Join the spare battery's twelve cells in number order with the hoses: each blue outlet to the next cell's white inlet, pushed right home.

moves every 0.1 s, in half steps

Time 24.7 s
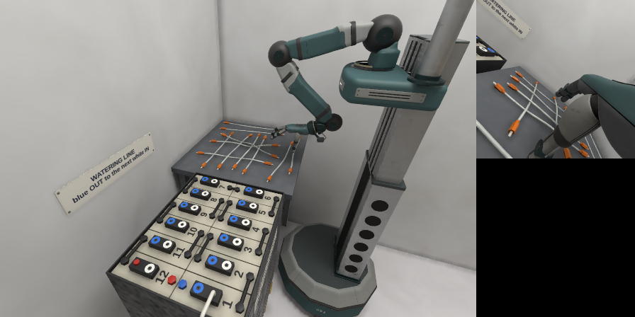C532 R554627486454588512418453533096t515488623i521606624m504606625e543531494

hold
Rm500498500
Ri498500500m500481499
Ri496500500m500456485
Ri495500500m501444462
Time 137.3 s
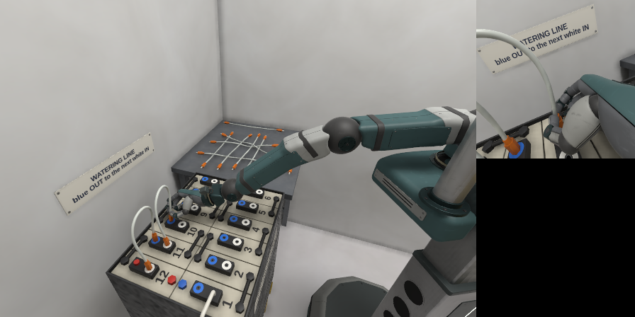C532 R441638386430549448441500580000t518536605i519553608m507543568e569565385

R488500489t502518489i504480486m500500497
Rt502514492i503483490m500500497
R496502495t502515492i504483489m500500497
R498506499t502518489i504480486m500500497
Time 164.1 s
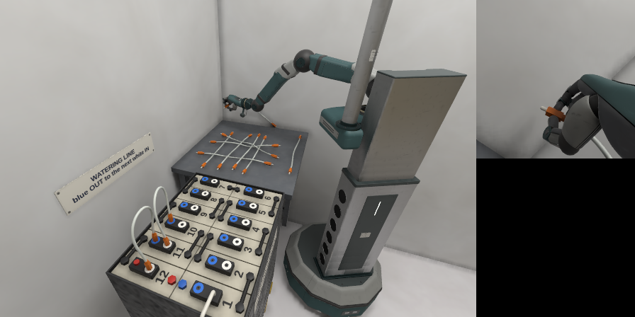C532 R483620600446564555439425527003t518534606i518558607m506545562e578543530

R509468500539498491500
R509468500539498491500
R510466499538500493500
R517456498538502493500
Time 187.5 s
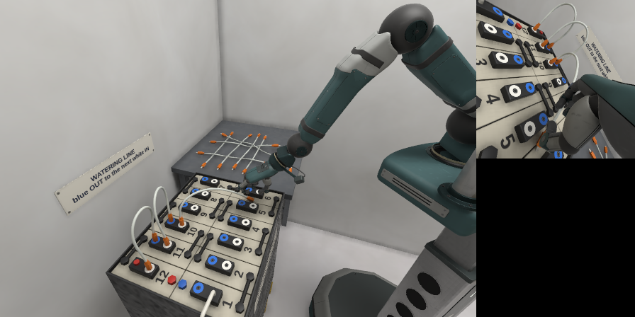C532 R514629403490599514401491493016t517526606i517569608m506544575e594505397

R501494569481532492500
R495492568483532493500
R496492566483532493500
R501492562485530494500
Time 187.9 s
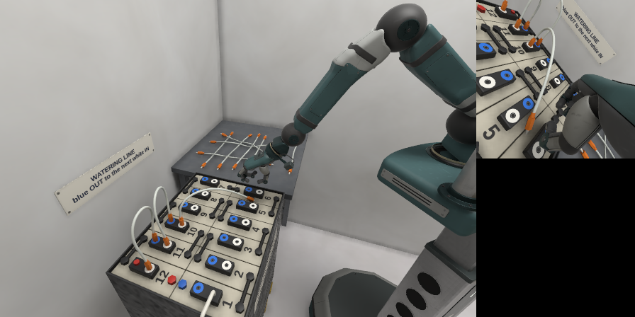C532 R514628416498600503401497517016t517526606i517569608m506544575e595505403

R507492554487526495500
R512492541490520497500
R513496526495512497500
R508498514
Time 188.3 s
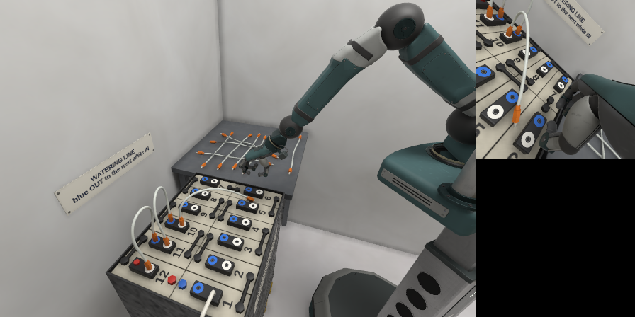C532 R516627424500600495405502531016t517526606i517569608m506544575e596504407

hold
hold
R500500500500500500500
R499508497496506500500
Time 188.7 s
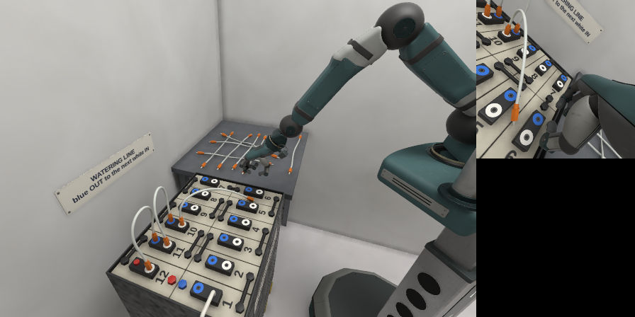C532 R516627424501600495405502532016t517526606i517569608m506544575e597504407

R498516495489512499500
R500526491484520496500
R503530490481524497500
R503534490480528496500
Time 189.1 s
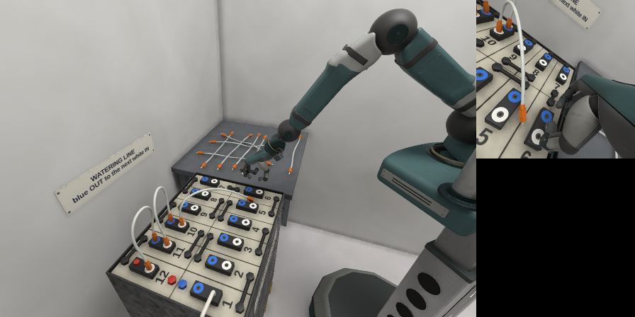C532 R516632422501599484411508545016t517526606i517569608m506544575e594507407

R501534489480530496500
R500534487481530494500
R500534487481528494500
R498528487482526495500
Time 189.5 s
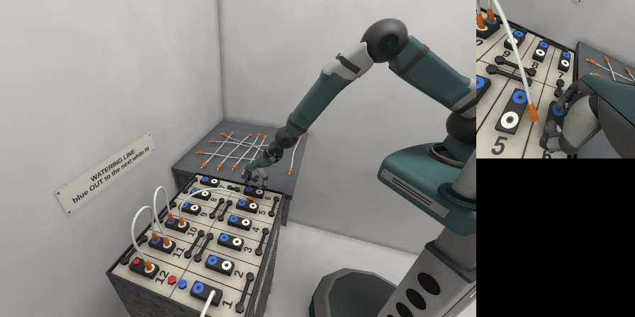C532 R516639419500595469423520560016t517526606i517569608m506544575e591512408

R496524486486522497500
R495516488490516497500
R498512492493510496500
R498506495496506498500
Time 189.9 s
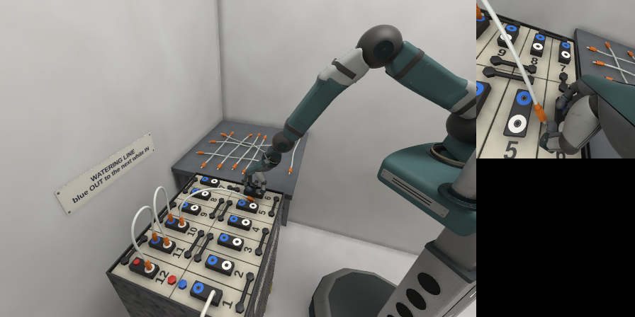C532 R515642416499593463430526566016t517526606i517569608m506544575e588515407

hold
hold
hold
R492514498501498503500
R485528494
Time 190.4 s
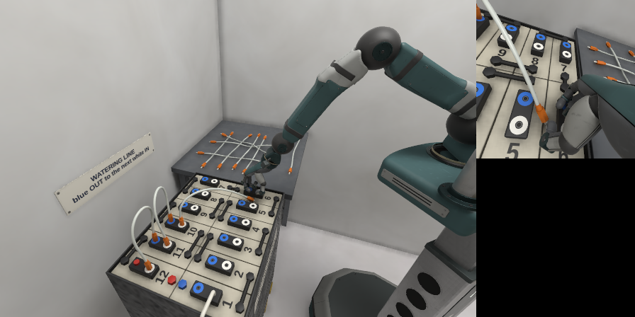C532 R514644416498593463429525566016t517526606i517569608m506544575e588516407

R482532488501496503500
R486526483
R492522485500498500500
R494514490500498500500i500501501m500500499
